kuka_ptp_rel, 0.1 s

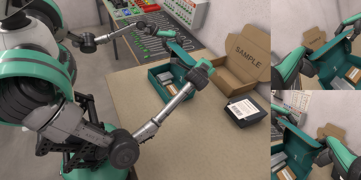R joints 35 23 -19 90 54 -55 -5, 615 -103 181, 22 43 -88, 84 37 39, 27, tips 12 29 123, 21 70 125, 4 71 125, -12 73 121, -27 76 109. L joints 33 22 -23 96 40 -53 10, 605 77 182, 27 -40 -88, -87 28 -39, 28, tips 12 -27 123, 21 -68 124, 4 -71 125, -13 -72 122, -28 -74 109. Torso joints 341. Base. Camera 189 -517 693, 20 62 -76, 94 -34 -4

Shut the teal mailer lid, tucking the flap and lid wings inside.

R: PTP_REL {A1 -3.34, A2 0.71, A3 1.07, A4 1.48, A5 4.06, A6 3.38, A7 -5.07}
R: GRIP(42.3)
R: SET_thumb({thumb_x 1.0, thumb_y -2.6, thumb_z 0.0})
L: PTP_REL {A1 -2.97, A2 1.40, A3 0.12, A4 1.42, A5 2.80, A6 4.76, A7 -3.37}
L: GRIP(36.1)
L: SET_thumb({thumb_x 0.8, thumb_y 8.8, thumb_z 1.8})
L: SET_index({index_x 0.0, index_y -5.1, index_z 0.9})
L: SET_middle({middle_x 0.0, middle_y -2.4, middle_z 0.6})
L: SET_ring({ring_x 0.0, ring_y -3.3, ring_z 0.0})
L: SET_little({little_x 0.0, little_y -2.9, little_z 0.0})
